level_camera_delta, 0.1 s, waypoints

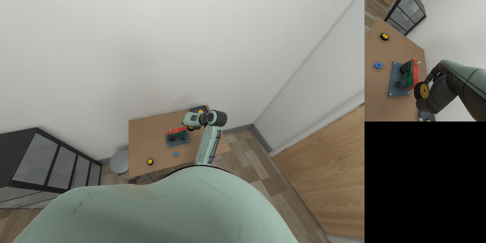R 58 652 435, 11 94 33, -93 -2 37, 31, tips 20 23 148, 20 91 150, 8 54 76, -13 51 68. Base. Head 26 54. Camera 854, 0 81 59, 100 0 0

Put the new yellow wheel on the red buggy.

R448496502500495501485t501518497i502481497m500500500r500500500 B500500500 E500500
